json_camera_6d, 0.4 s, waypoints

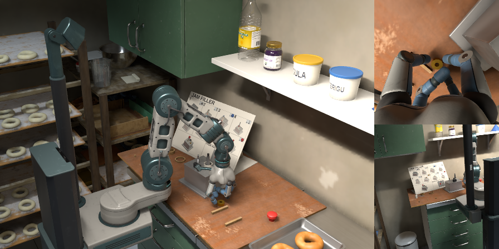R 140 303 1839, 0 90 44, 82 -25 52, 46, tips 0 -32 157, 32 0 157, 0 32 158, 21 0 119. Base. Camera 1117, 0 -90 -43
{"arm": {"position": [0.140, 0.303, 1.839], "rotation": [-0.574, -0.356, 0.738, 0.819, -0.252, 0.516], "gripper": 0.046, "thumb": [0.000, -0.032, 0.157], "index": [0.032, 0.000, 0.157], "middle": [0.000, 0.032, 0.158], "ring": [0.021, 0.000, 0.119]}, "base": [0.000, 0.000, 0.000]}

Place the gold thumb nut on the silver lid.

{"arm": {"position": [0.140, 0.318, 1.847], "rotation": [-0.571, -0.354, 0.741, 0.821, -0.250, 0.513], "gripper": 0.045, "thumb": [0.000, -0.032, 0.157], "index": [0.033, 0.000, 0.157], "middle": [0.000, 0.032, 0.158], "ring": [0.023, 0.000, 0.110]}, "base": [0.000, 0.000, 0.000]}
